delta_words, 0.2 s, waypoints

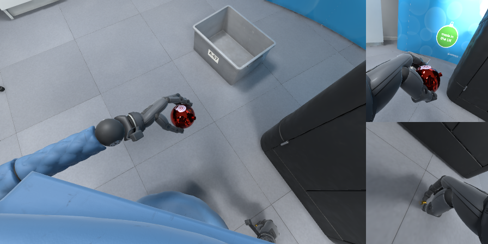R 345 951 -152, -15 98 -10, 91 18 38, 0, tips 16 35 123, 24 57 124, 6 44 66, -13 41 59. L -1 532 219, 80 59 -10, -24 16 -96, 71, tips 16 -7 123, 28 -93 125, 6 -95 124, -16 -89 121. Head 15 69. Camera 969, 0 93 36, 100 0 0

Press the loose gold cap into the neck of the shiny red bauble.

R left 1 up 3 open 1t502505499i500496498m500500500r500500500 L right 0 close 15t505463493i498525500m499513499r500500500 E499500
